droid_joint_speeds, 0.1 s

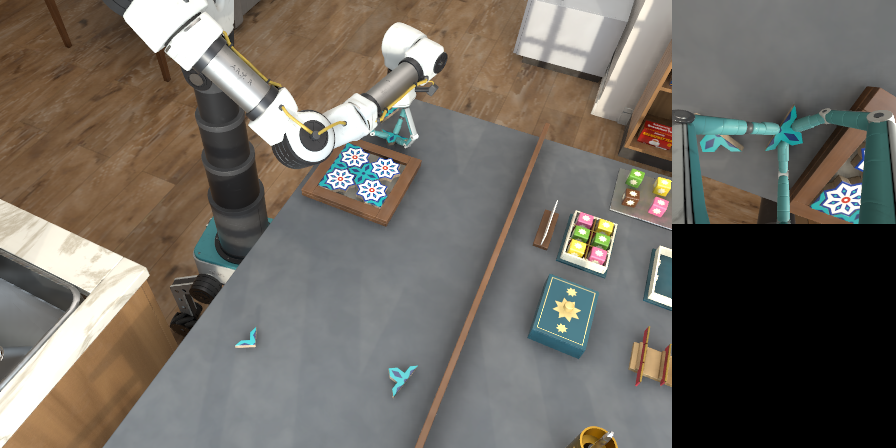R joints 46 8 -68 84 -135 96 -14, 426 109 -15, 0 0 -100, -20 -98 0, 20, tips 0 -13 166, 17 9 167, -16 8 168. Torso joints 480. Base. Camera 598 -956 967, -18 60 -78, 96 29 0

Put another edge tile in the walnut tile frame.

[0.03, 0.00, 0.01, 0.05, 0.03, 0.06, 0.03, 0.97, 0.000, 0.000, 0.000, 0.000, 0.000, 0.000, 0.000, 0.000, 0.000, 0.000, 0.000, 0.000, 0.00]
